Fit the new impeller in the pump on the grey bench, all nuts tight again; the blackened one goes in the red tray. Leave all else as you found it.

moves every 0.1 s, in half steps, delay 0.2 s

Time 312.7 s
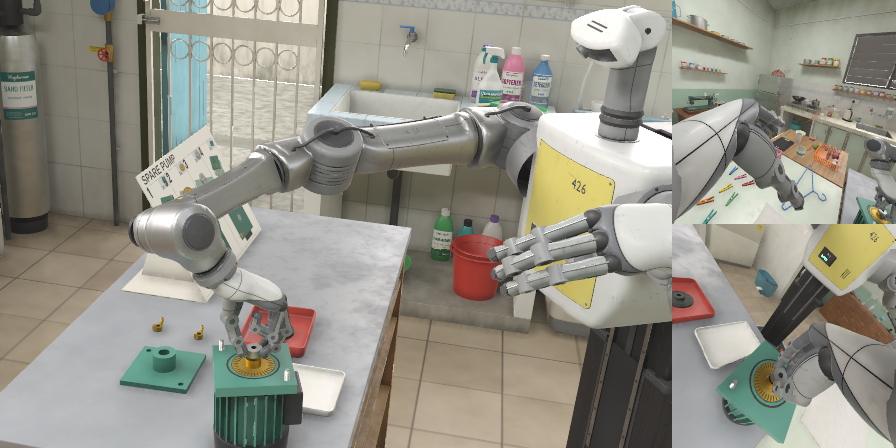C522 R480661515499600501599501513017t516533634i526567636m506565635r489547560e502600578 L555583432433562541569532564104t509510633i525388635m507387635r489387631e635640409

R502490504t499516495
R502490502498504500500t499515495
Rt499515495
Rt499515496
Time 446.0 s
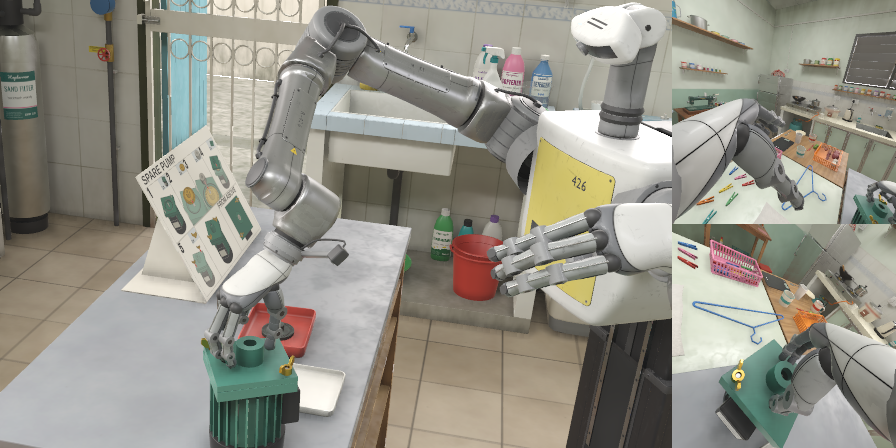C522 R478662514500600500419500442058t513514634i525588636m507588636r490544571e504561600 L555583431433562541569532564104t509510633i525388635m507387635r489387631e636640410

hold
hold
R502496502
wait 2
R502498502
hold
Rt500503500i500498500m500498500
Rt501506500i500495500m500495500
Rm500495500
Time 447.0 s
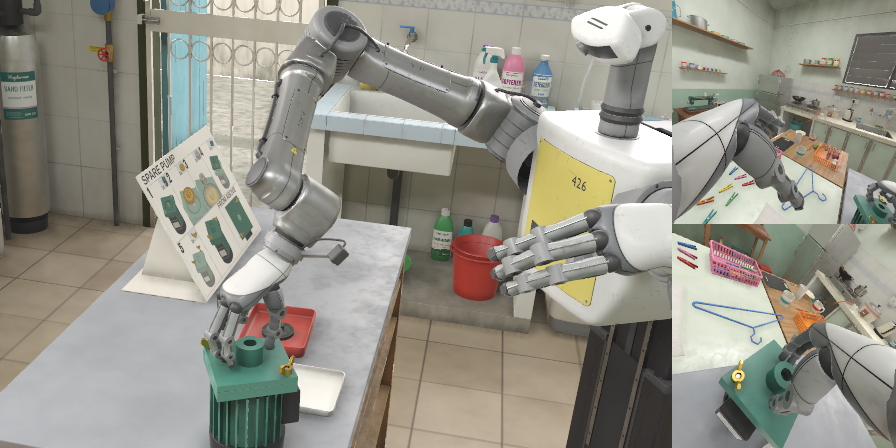C522 R478661514500600500419500442057t513515634i525587636m507587636r490544571e504561600 L555583431433562541569532564104t509510633i525388635m507387635r489387631e636640410

Rt501504500i500495500m500495500
Rt501504500i500495500m500495500
Ri500494500m500495500
Rt501504500i500494500m500495500
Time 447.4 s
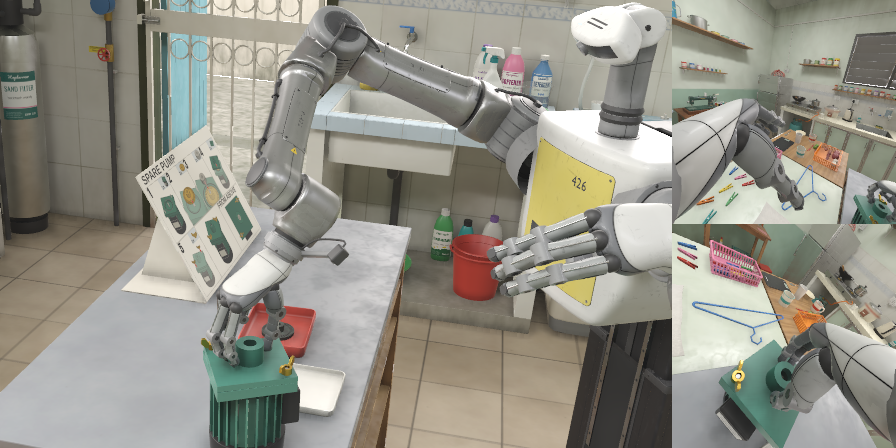C522 R478661514500600500419500442044t514521634i525580636m507581636r490544571e504561600 L555583431433562541569532564104t509510633i525388635m507387635r489387631e636640410

Rt500499500i500494500m500495500
Ri500494500m500499500
R502500504t502519496i499491498m500491497r500500499
Rt504539488i498482494m499482493r500500497
Rt506551478i497474490m499476489
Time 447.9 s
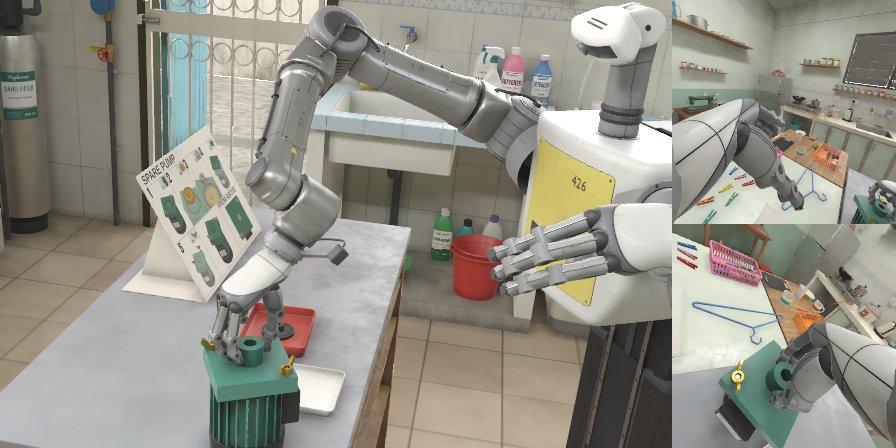C522 R478661514500600500419500442037t514522634i526574636m507576635r490544571e504561600 L555583431433562541569532564104t509510633i525388635m507387635r489387631e636640410

Rt506549478m499476489r500500497
R500498502500504500500t506550477i495472489m499474488r500500497
R500498502500508502500t506550477r500500497
R500498502500514502500t506550476i495472489r500500497
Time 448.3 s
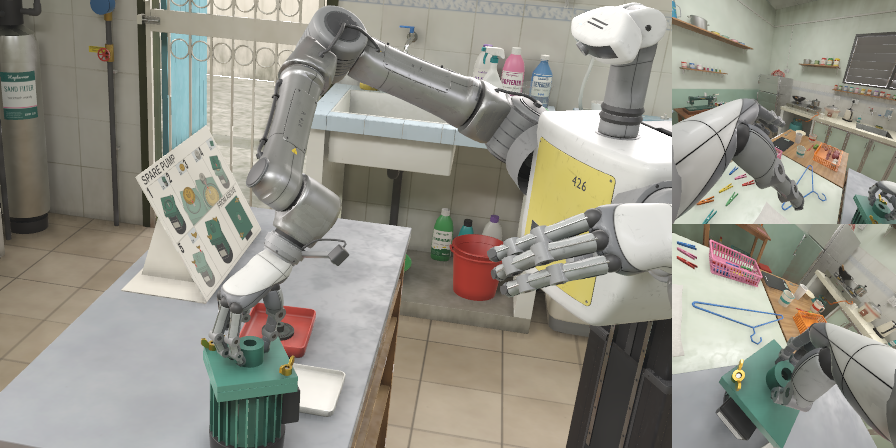C522 R478662514500600500418500443033t514525634i527574635m505575635r490544567e504561600 L555583431433562541569532564104t509510633i525388635m507387635r489387631e636640410

R500498504500518500500t506550476m502475489r500501497
R500498504500524500500t506550476r500501497
R500498504500528500500t506550476r500501497
R502498502500530500500t506550476e508494466
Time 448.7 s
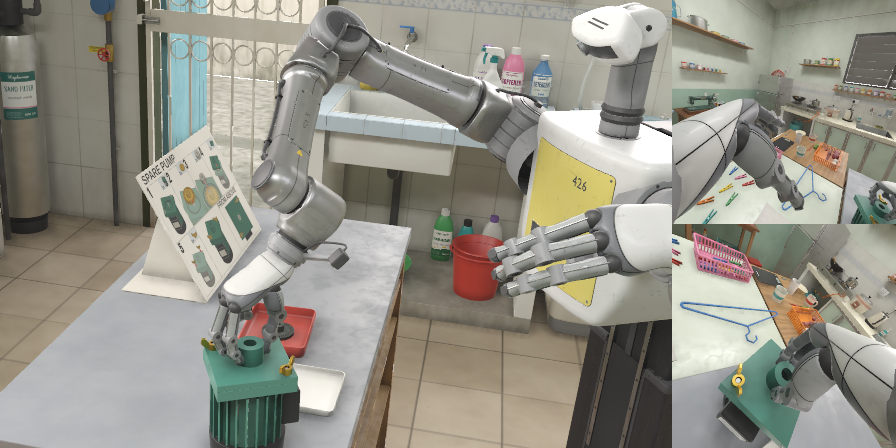C522 R478662514500600500412500453033t514525634i527573635m508574635r490545563e504560597 L555583431433562541569532564104t509510633i525388635m507387635r489387631e636639410

R504498502500530500500t506551476r499501499
R504498502500530500500t506551476r499502499
R502498504500530500500t506551476i495474490
R502498506500530500500t506551476
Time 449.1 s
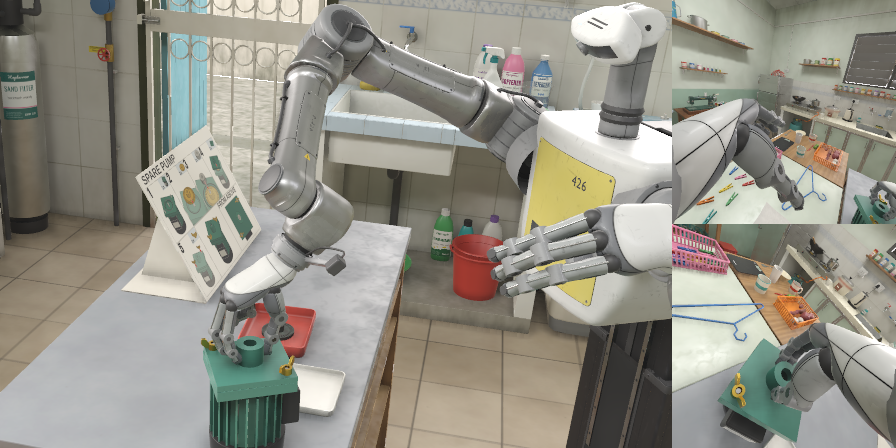C522 R478662513500600499404500472033t514525634i527572635m510575635r489546561e506559592 L555583431433562541569532564104t509510633i525388635m507387635r489387631e636640410

R502498508502528500500t506550476m496473488
R502498508502524500500t506550476i496476491
R500498510500522500500t506550476m496472487
R500498512500518500500t506550476i496477491m496471487
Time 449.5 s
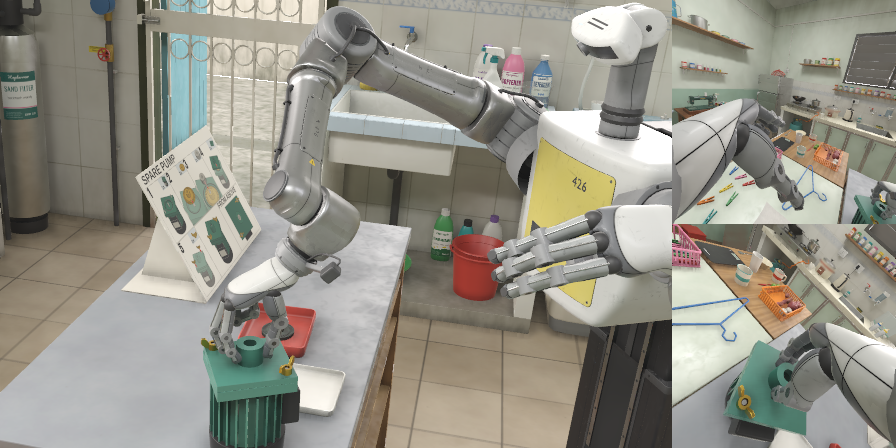C522 R478662512500600499401500489032t514525634i526570635m509576635r489547560e507559587 L555583431433562541569532564104t509510633i525388635m507387635r489387631e636639410

R500498512502514500500t506549476
R500500514502510500500t506549477i496480492
Rt506548477i497483493m500470486
Rt506547477
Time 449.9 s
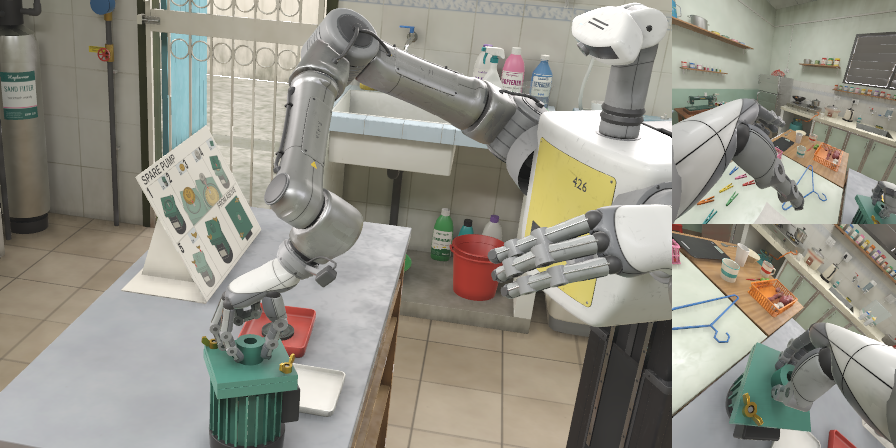C522 R478661512500600499400500498028t515527633i526566634m505576636r489547560e507560585 L555583431433562541569532564104t509510633i525388635m507387635r489387631e636639410

Rt505547477i497482493
R502500512t506547477
Rt506548477
Rt506547477m491470486
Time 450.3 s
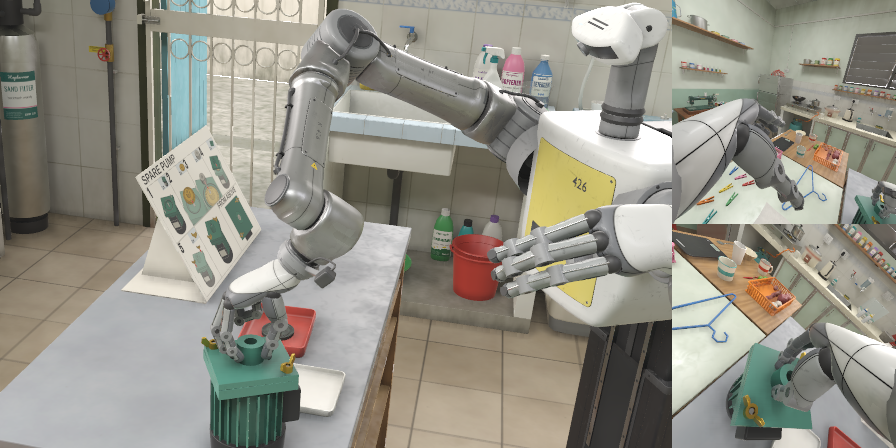C522 R478661512500600499400500500028t515528633i526567634m514576635r489547560e507560585 L555583431433562541569532564104t509510633i525388635m507387635r489387631e636639410

Rt506547477
Rt505539484i497486495m492474489
Rt501516496i499495498m496490497
R500500516t500499500i501500500m501500500
Ri500501500m502500500
